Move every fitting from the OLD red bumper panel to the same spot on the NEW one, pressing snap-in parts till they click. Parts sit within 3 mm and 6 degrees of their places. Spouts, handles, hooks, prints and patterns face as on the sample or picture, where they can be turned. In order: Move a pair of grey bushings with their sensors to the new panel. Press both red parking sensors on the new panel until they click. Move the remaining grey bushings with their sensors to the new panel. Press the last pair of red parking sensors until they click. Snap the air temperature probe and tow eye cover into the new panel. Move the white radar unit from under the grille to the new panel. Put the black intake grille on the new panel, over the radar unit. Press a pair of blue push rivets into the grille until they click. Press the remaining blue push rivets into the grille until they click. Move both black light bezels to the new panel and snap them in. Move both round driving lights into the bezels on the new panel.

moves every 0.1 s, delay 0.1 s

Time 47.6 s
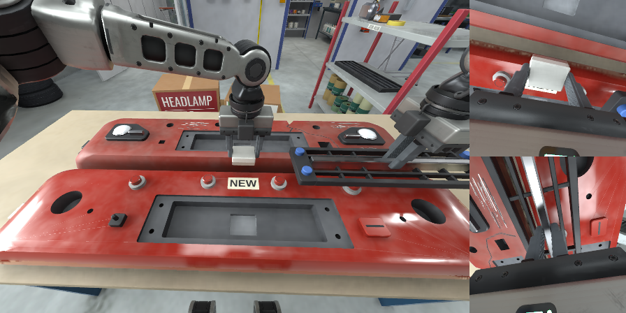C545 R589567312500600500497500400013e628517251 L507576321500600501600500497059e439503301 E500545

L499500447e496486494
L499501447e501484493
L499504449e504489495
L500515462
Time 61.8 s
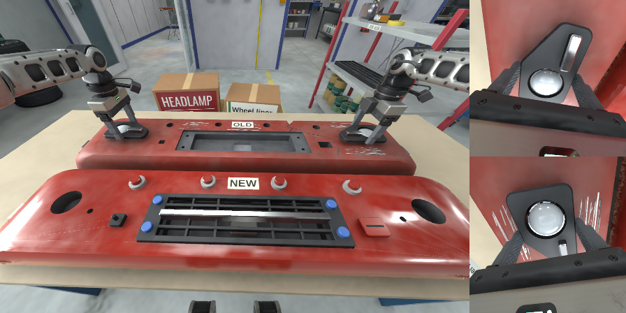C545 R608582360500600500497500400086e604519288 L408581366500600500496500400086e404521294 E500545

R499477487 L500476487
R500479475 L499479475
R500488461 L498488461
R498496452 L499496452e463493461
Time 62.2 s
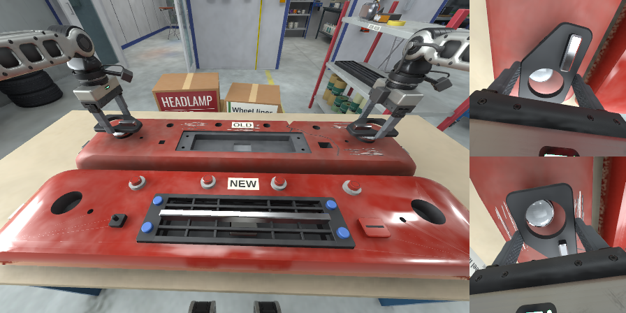C545 R608573353500600500497500400086e613513278 L408573358499600501496501400086e394517284 E500545

R498500448 L499500448e466497459
R498500448 L499500448e470504459
R498501448 L498500448e474507459
R499501448 L499500448e478508459
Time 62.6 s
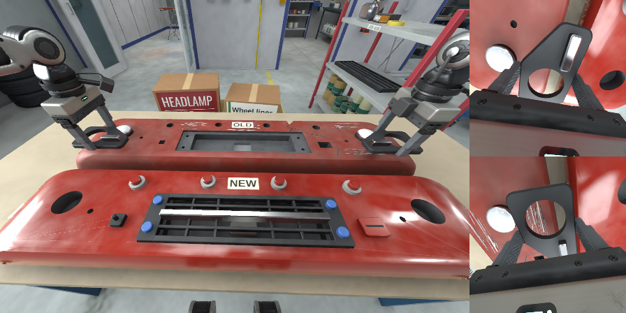C545 R607572333500600501497501400086e623515262 L407572339499600501497501400086e383516270 E500545

R499500448 L499501448
R499500448 L498501448
R499500448 L498501449
R499503452 L499503452
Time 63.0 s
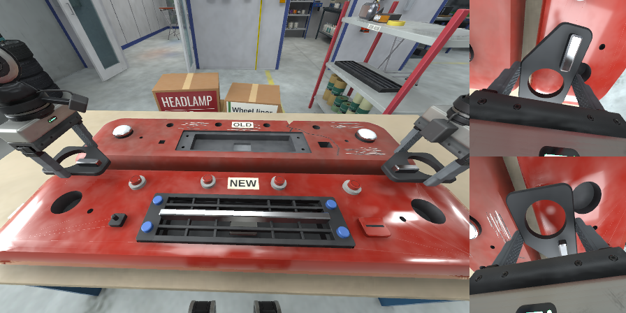C545 R607572310500600501497501400086e630525242 L407572316500600501497501400086e374522251 E500545

R499512464 L499512463
R500520477 L499520477
R501522489 L499522490
R501518497 L500518498499500500500
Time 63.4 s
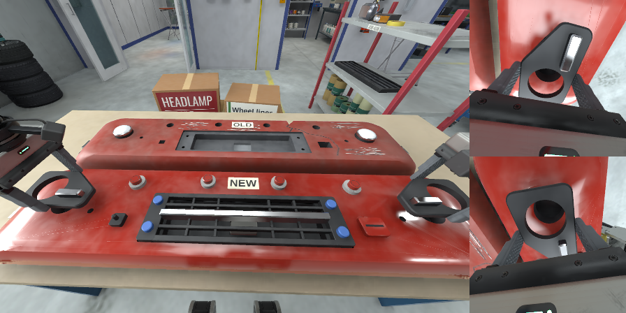C545 R606577294500600500497500400086e631536228 L406577300500600501497501400086e371530237 E500545

R500510500 L500510500
hold
hold
hold
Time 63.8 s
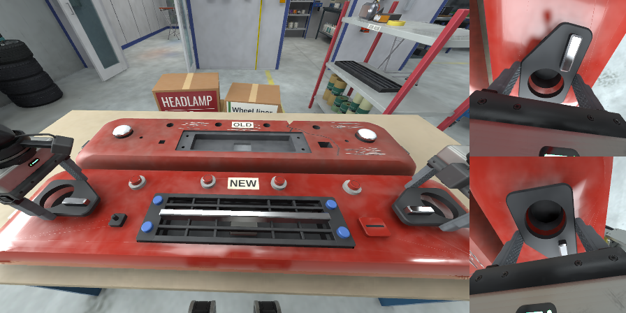C545 R606582293500600500497500400086e631537226 L406582299500600500497500400086e371530236 E500545

R500502500 L500503500
R500506500 L500506500
R500511499 L500511500
R500514500 L500515500
R500516500 L500516500
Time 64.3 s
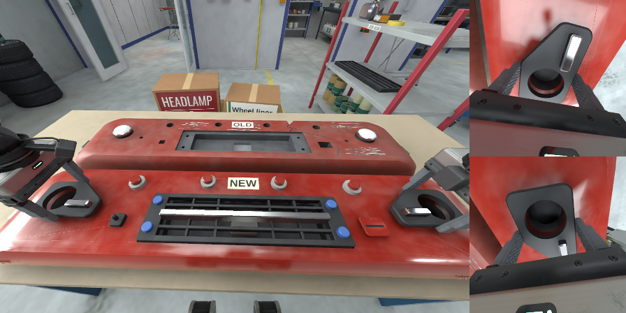C545 R606585293500600500497500400086e631537226 L406584299500600500497500400086e371530236 E500545

R500517500 L500517500
R500518500 L500518500
R500518499
hold
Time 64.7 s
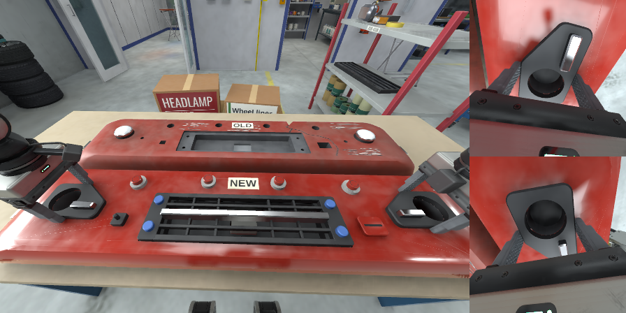C545 R606587294500600500497500400086e631537227 L406586300499600500497500400086e371530238 E500545

hold
R500513499 L500513500
R500508499 L500508500
R500503499 L500503500
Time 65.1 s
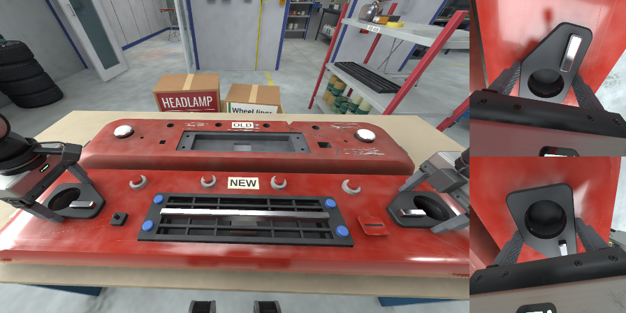C545 R606586294500600500497500400086e631537227 L406586300499600500497500400086e371531237 E500545

R500499499 L500499500
R500498499 L500498500
hold
hold
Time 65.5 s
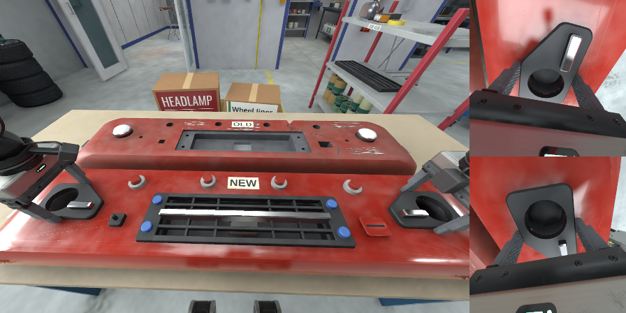C545 R606586293500600500497500400086e631537225 L406586299499600500497500400086e371531236 E500545

R500499500 L500499500
R500501500500500501518 L500501500500500499518
hold
hold
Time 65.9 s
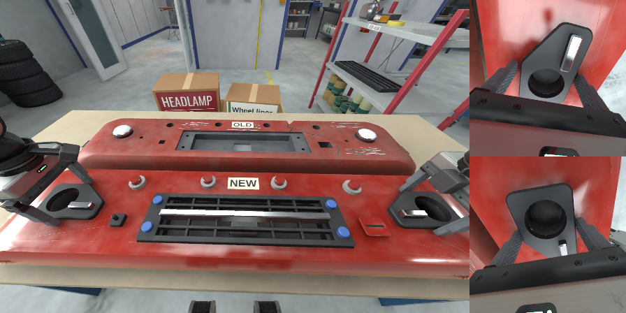C545 R606586293500600500497500400104e631537225 L406586299500600501497501400104e371531236 E500545

hold
R500498500500500500500 L500499499
R500488500 L500489499
R500478502 L500477502
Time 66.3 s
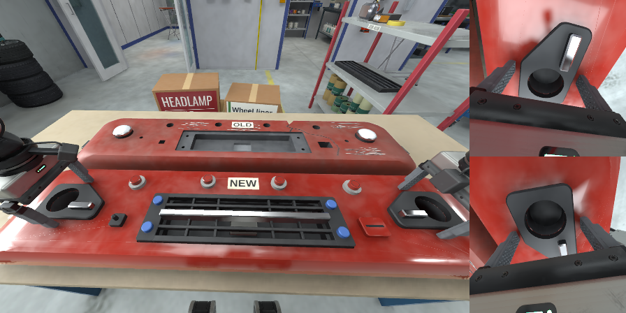C545 R606584293500600500497500400104e631537225 L406584299500600500497500400104e371531236 E500545

R501472513 L499471513
R502471525 L499471526
R503481539 L499482539e507479536
R505493547 L498494547e510477541
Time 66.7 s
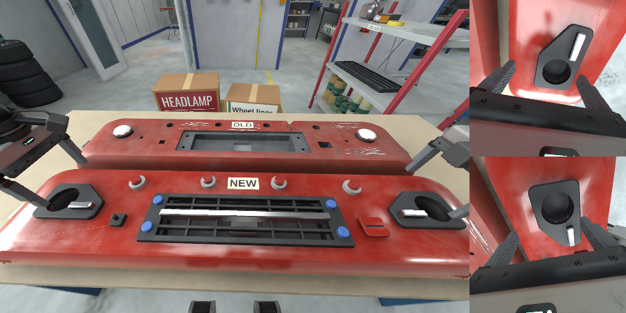C545 R607573304499600500497500400104e631529236 L406573310500600500497500400104e372525246 E500545

R505499551 L497498551
R505500551500500499469 L498500551500500500469
R505500551 L498500551
R505500551 L498500551
